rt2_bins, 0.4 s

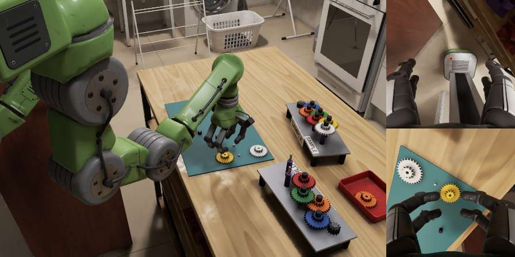R 492 -288 63, -1 -1 -100, -95 31 0, 34, tips 18 -25 130, 18 25 131, -18 25 131, -18 -25 131. L 363 138 106, 0 0 -100, 0 -100 0, 126, tips 18 74 147, 18 -74 147, -18 -74 147, -18 74 147. Base. Camera -285 -589 762, 70 37 -61, 44 -90 -4

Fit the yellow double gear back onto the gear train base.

0 133 143 116 129 127 144 187 128 128 128 128 128 128 128 128 128 128 128 128 128 128 128 128 128 128 0 128 128 128 128 128 128 128 128 128 128 128 128 128 128 128
